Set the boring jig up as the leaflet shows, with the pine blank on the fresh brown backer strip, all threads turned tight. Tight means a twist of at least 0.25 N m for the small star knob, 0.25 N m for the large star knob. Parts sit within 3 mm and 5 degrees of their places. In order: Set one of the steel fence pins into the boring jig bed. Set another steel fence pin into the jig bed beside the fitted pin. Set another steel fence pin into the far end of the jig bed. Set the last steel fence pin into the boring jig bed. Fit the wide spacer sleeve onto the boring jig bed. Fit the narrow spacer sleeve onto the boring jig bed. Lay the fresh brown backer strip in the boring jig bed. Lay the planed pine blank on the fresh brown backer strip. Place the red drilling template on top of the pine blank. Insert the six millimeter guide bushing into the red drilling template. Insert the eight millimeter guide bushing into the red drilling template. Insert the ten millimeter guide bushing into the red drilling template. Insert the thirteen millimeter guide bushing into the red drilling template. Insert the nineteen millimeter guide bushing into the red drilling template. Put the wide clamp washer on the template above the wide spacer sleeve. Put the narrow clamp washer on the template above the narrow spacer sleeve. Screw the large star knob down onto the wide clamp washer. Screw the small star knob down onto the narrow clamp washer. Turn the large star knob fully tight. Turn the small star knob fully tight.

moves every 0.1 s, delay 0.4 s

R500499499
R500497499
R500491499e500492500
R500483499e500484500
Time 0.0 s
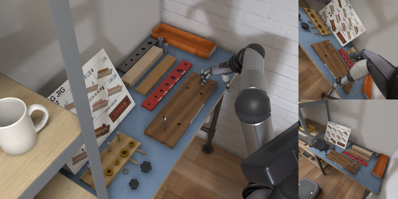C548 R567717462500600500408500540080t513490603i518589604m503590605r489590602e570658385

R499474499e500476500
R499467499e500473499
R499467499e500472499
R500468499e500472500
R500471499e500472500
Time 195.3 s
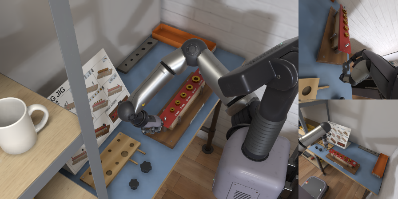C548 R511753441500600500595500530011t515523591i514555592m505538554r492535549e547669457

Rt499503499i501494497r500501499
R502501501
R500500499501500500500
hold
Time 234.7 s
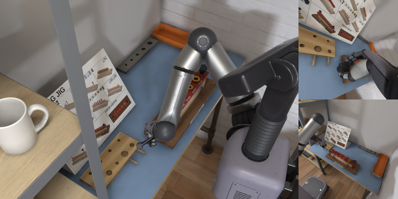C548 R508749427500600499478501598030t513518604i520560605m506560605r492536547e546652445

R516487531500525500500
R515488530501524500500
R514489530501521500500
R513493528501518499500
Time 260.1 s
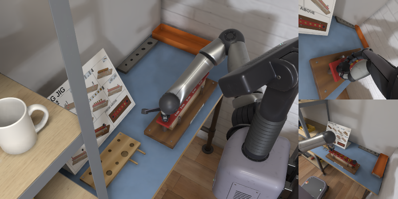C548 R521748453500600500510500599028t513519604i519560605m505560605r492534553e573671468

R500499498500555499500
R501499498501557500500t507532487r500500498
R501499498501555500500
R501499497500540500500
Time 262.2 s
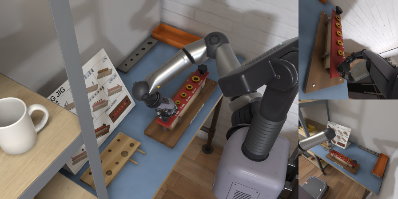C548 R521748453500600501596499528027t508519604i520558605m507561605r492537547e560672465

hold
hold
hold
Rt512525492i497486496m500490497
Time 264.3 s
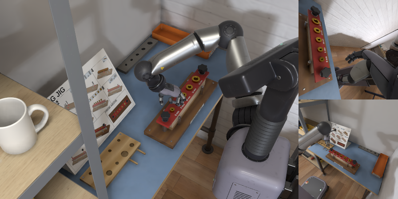C548 R524727450500600500600500505047t512509604i520569605m505569605r492534555e568658460

hold
hold
hold
hold
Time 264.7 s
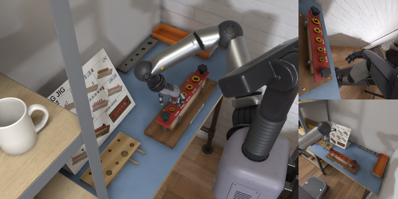C548 R524727449500600500600500505047t512509604i520569605m505569605r492534555e567658460

hold
hold
hold
hold
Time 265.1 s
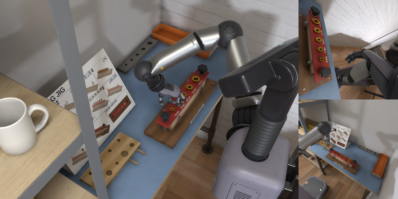C548 R524727449500600500600500505047t512509604i520569605m505569605r492534555e567658460

done
